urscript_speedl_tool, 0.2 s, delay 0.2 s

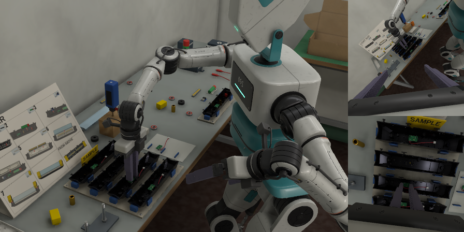R -123 964 1190, 0 100 0, 46 0 89, 20. L 117 722 879, -53 67 53, 84 34 41, 128. Base. Camera 1009, 1 52 86, 100 -3 0

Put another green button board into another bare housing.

speedl(in_tool([0.000, 0.000, 0.000, 0.00, 0.00, 0.00]), a=5) # right
rq_move(224) # right
speedl(in_tool([0.000, 0.000, 0.000, 0.00, 0.00, 0.00]), a=5) # left
rq_move(0) # left
set_base([0.000, 0.000, 0.00])
